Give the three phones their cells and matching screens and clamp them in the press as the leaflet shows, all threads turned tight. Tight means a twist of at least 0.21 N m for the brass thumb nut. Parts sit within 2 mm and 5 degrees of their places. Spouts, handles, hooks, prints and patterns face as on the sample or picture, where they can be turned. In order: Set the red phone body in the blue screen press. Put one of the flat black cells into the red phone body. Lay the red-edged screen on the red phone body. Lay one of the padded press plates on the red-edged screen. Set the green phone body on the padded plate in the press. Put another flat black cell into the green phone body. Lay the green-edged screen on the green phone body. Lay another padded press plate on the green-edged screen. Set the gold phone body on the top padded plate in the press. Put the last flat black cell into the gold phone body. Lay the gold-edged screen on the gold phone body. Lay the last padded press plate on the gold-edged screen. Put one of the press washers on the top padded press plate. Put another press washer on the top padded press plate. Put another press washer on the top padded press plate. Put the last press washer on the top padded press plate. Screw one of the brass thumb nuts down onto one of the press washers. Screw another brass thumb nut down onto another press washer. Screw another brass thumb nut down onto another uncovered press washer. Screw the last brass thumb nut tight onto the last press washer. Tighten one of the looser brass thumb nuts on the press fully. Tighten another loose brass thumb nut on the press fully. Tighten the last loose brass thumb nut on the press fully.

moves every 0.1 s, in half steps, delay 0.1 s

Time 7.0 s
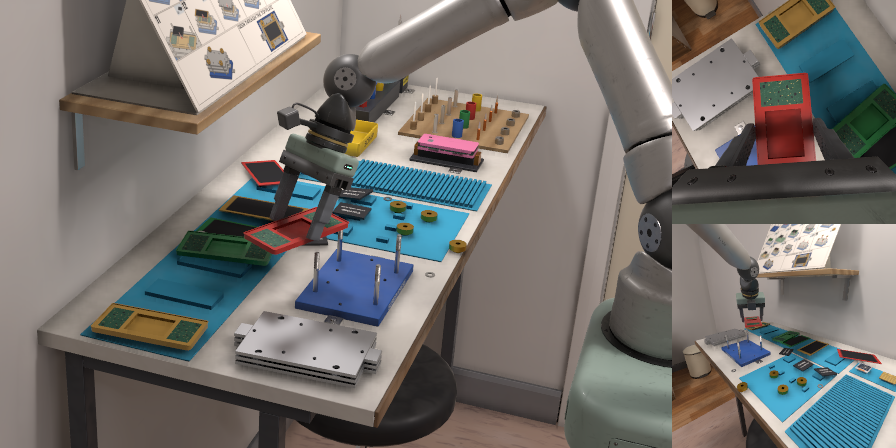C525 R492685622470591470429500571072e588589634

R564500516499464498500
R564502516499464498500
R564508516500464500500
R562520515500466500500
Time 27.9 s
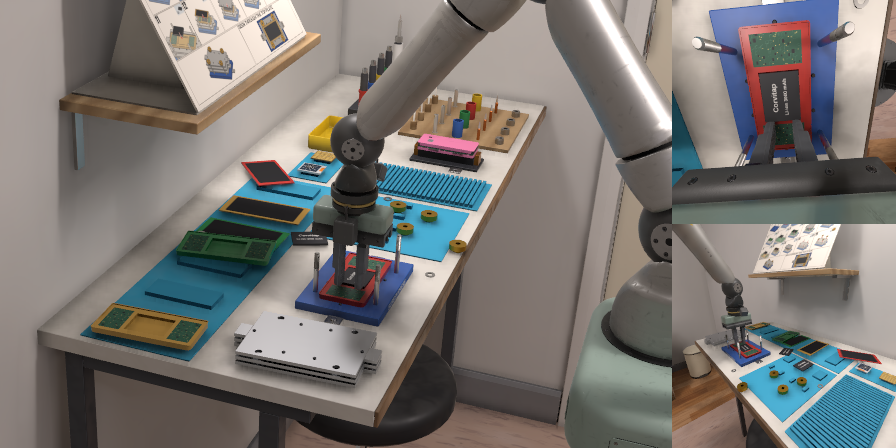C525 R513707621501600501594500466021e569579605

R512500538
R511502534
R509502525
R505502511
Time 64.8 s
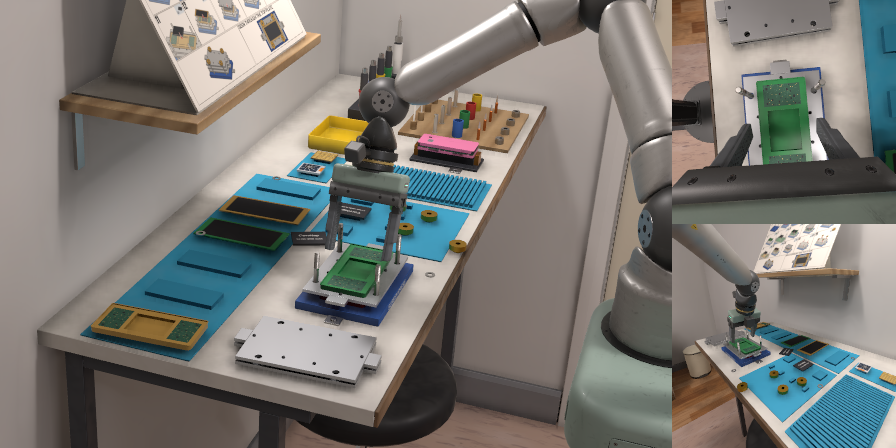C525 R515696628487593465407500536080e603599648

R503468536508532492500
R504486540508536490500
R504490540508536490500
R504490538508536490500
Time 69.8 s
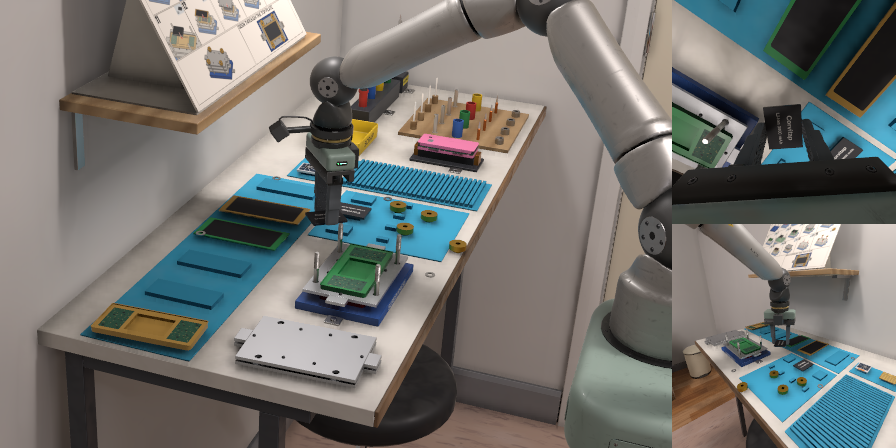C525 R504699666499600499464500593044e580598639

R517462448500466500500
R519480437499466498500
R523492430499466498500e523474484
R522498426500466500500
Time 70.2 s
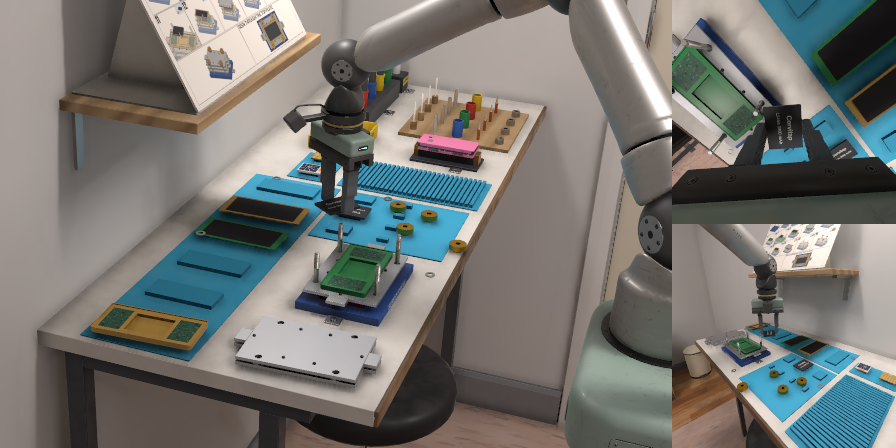C525 R508690654499600499440500580044e586589634

R524500425500466500500
R522502426498466501500
R521506432498466501500
R517520448499466498500
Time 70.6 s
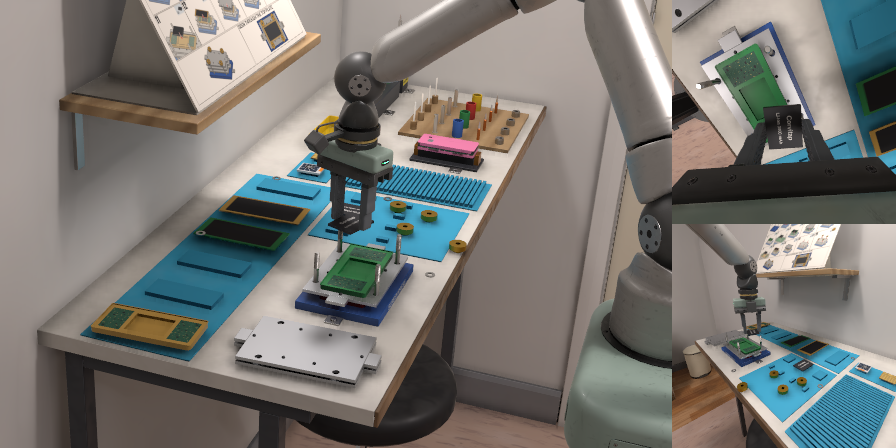C525 R513690638499600499421500562044e590584629

R511534464500468500500
R504544482500474500500
R503544495500478500500
R500534500500484500500
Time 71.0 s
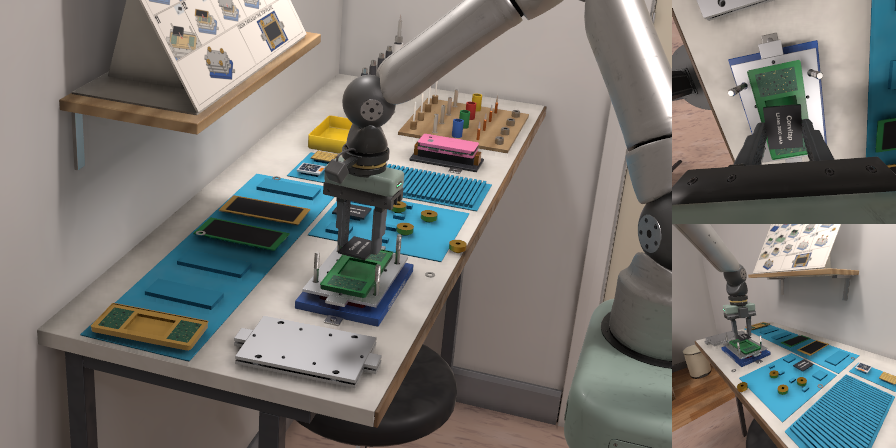C525 R516697629500600499409500542044e589584630

R500520500500492500500
R500510500500496500500
hold
hold
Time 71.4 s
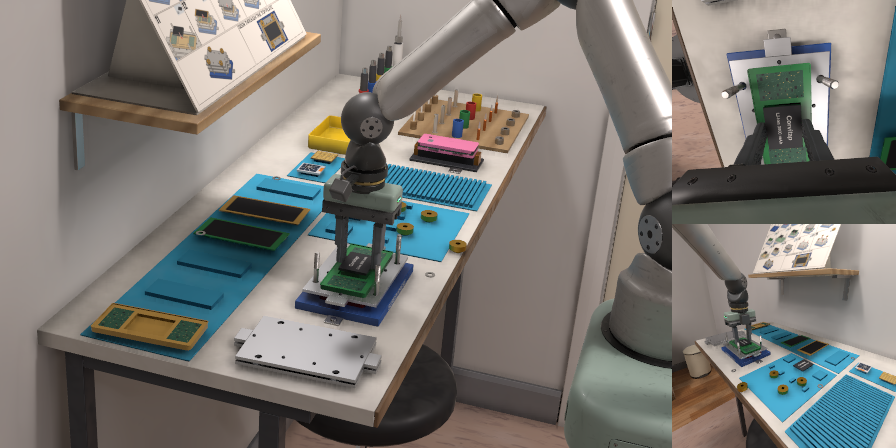C525 R516702629500600499406500534044e587587632

hold
hold
R500502500501500496500
R501506502502500493500
R501508502
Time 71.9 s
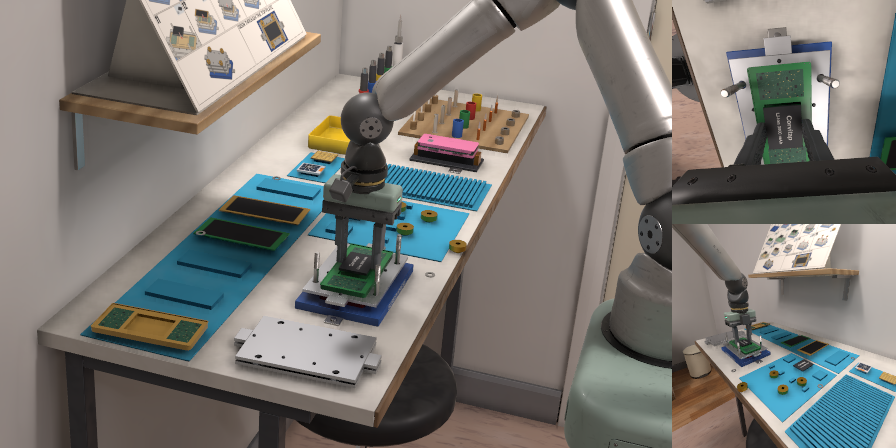C525 R516702629501600499406501534044e586588632

R500506500
hold
R498502499
R498500499
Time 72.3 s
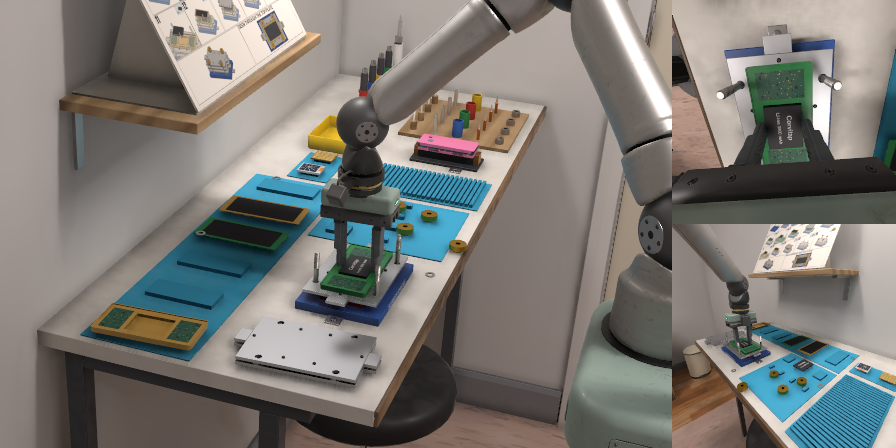C525 R516703629503600500406503534044e585588632

hold
R499500498499500504500
R500502500498500507500
hold
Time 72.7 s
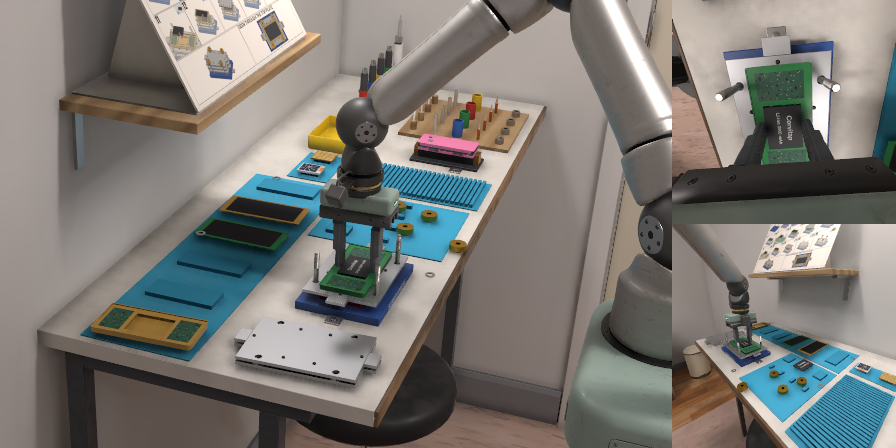C525 R516704629502600500406502534044e585588632

hold
hold
R499496498497500503500
R498494499496500507500e515500510
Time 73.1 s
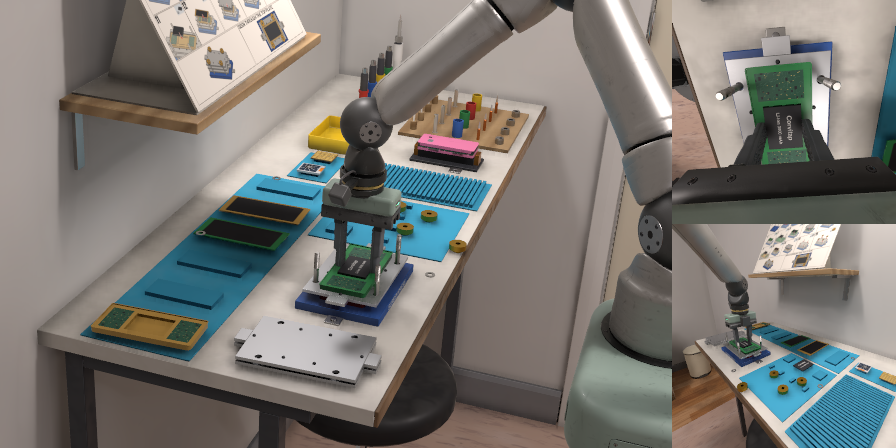C525 R516704629500600499406500534044e586588633

R498498501
R500504500
hold
R502500501
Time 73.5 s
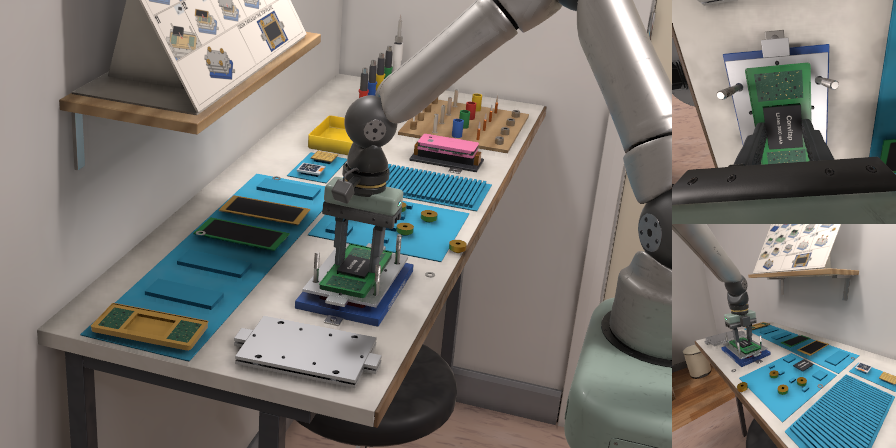C525 R515704629497600497406498534044e588588634

hold
R502500501499500498500
R502500501501500496500
R500502500503500495500
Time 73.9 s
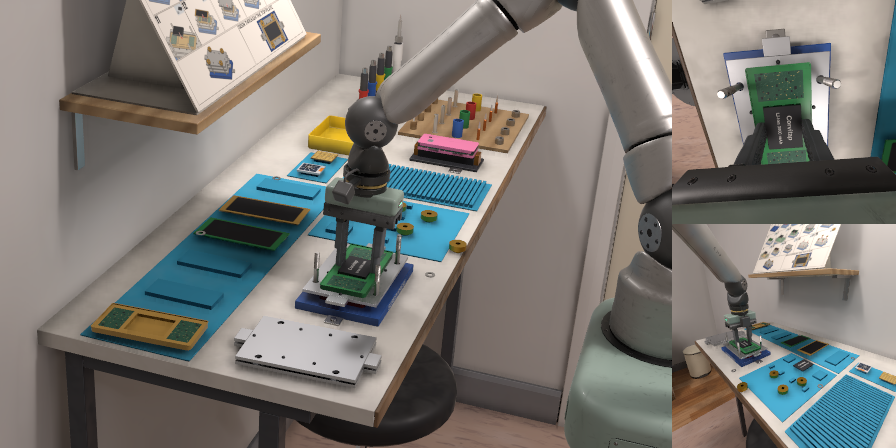C525 R516704629497600497406498534044e588588634

hold
hold
hold
R500500500499500498510
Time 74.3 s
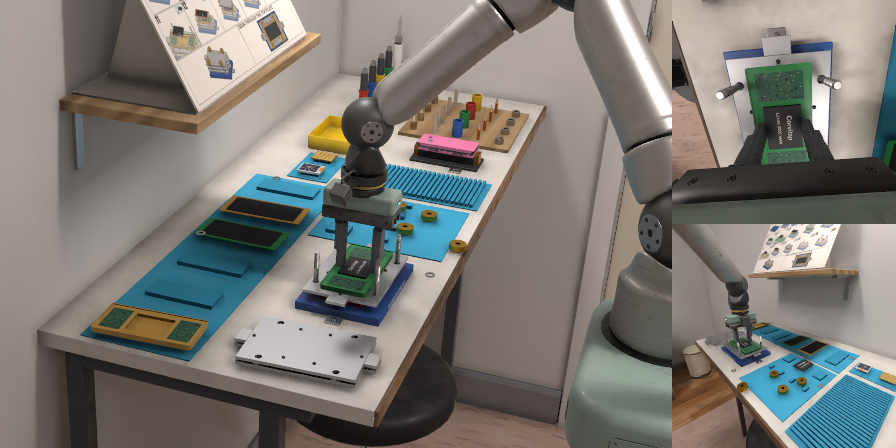C525 R516704629499600499406500534044e587589634

R500500500499500498504
R500496500
R500492500
R500490500
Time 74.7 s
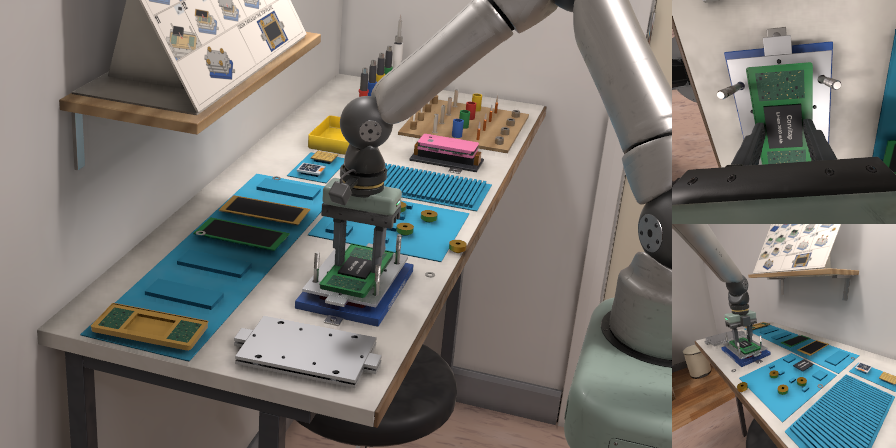C525 R516703629500600498406501534048e587589634

hold
hold
hold
R500500500500500500473
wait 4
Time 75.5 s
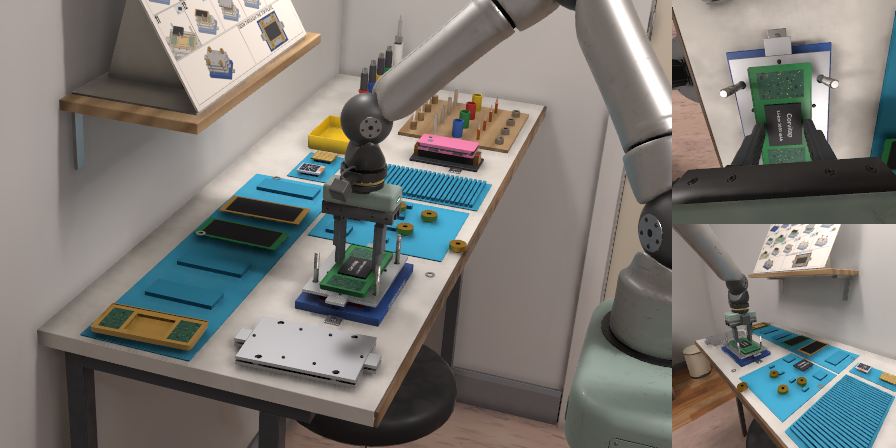C525 R516702629500600498406501534048e587588633

hold
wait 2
R500502500
R501506502502500501500
R501510502504500501500
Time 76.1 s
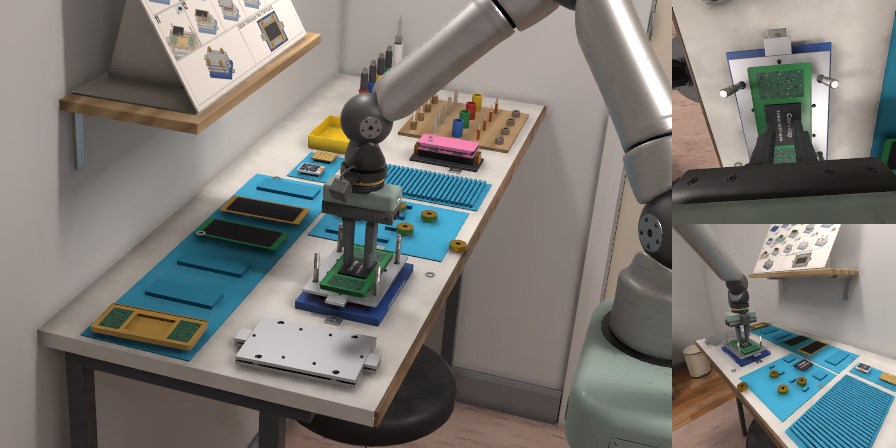C525 R516702629500600498406501534021e587588633

R500516500
R499520498
R500524500
R500528500
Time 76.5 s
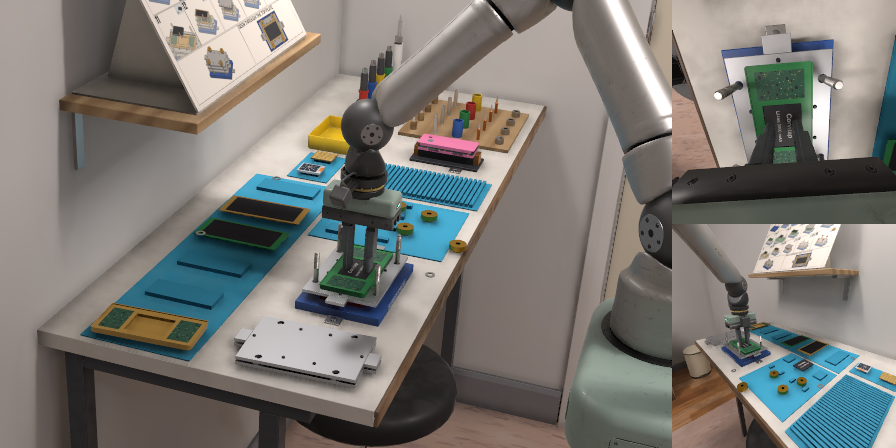C525 R516704630500600500406500534021e586588633

R500530500
R500524500
R500514500
R500504500
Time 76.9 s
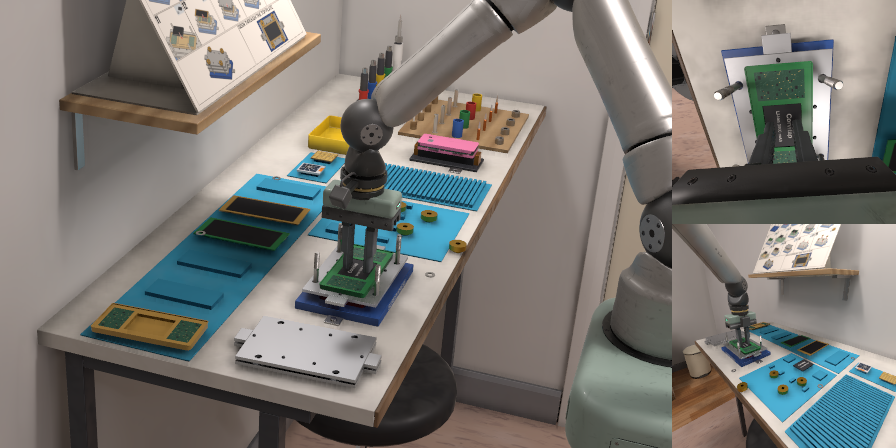C525 R516704630500600500406500534021e585588633

R500494500
R500490500
hold
hold
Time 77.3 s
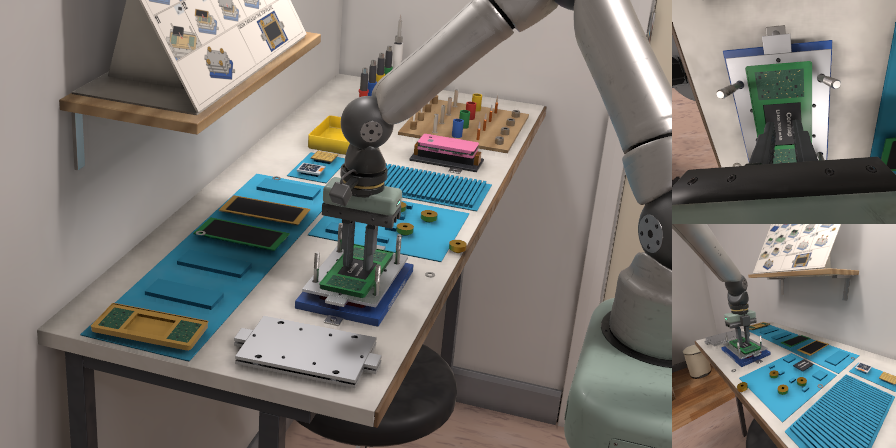C525 R516703630500600500406500534021e586588632

hold
R500480500500510500507
R500460500500520500500
R494450502498530501500e519480485
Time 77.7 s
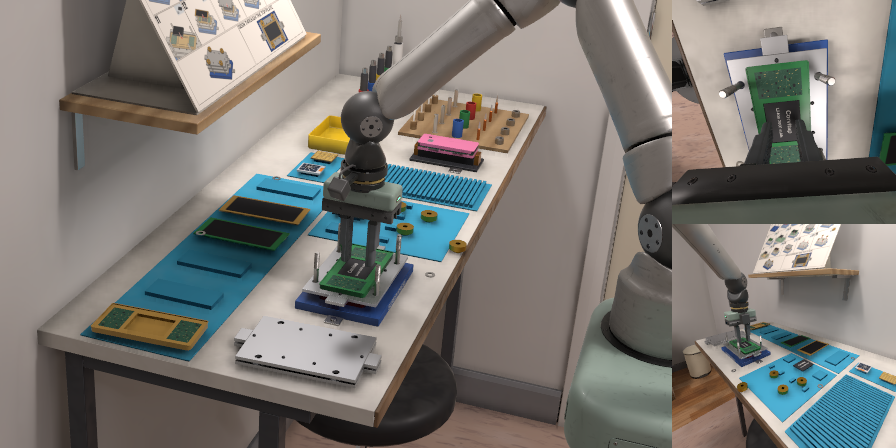C525 R516700630500600500408500539028e587587631

R487454507496534501500
R474470517493536504500
R459490523491536506500
R450504530490534509500
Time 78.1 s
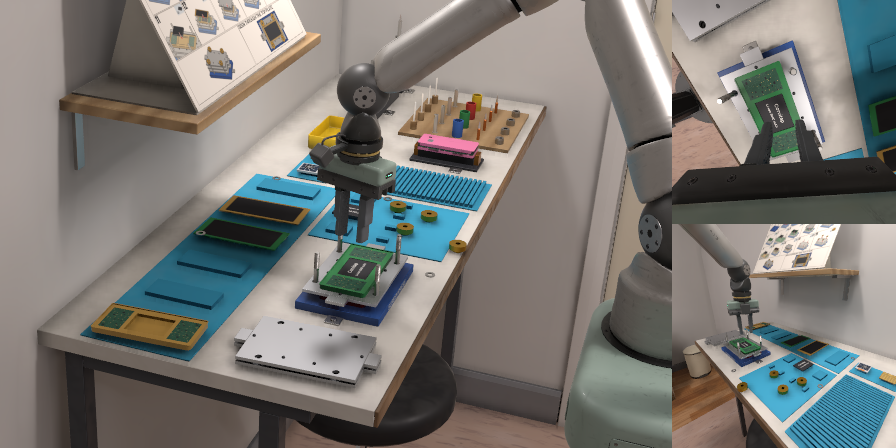C525 R512692632497600497421500561028e589584629

R444512531489534511500
R442514532489534513500
R443514534491534513500
R443512534491534513500
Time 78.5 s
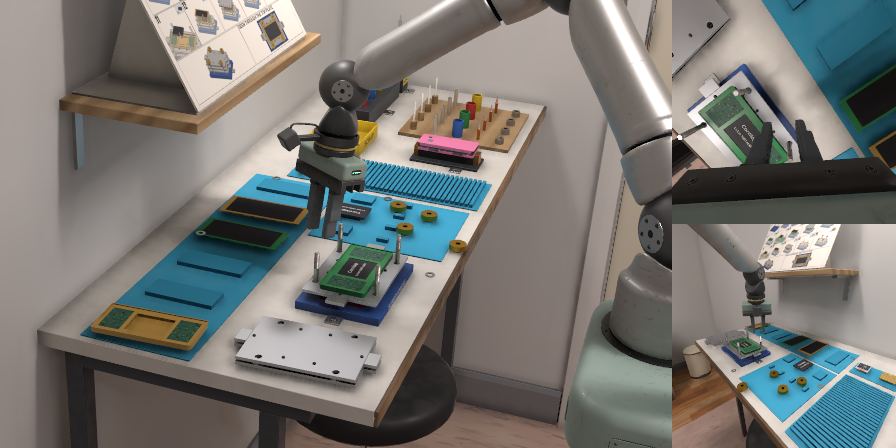C525 R499694639487599490440500580028e585590634

R443512534491534515500
R443514536494534516500
R443512536496534516500
R441512536496534516500
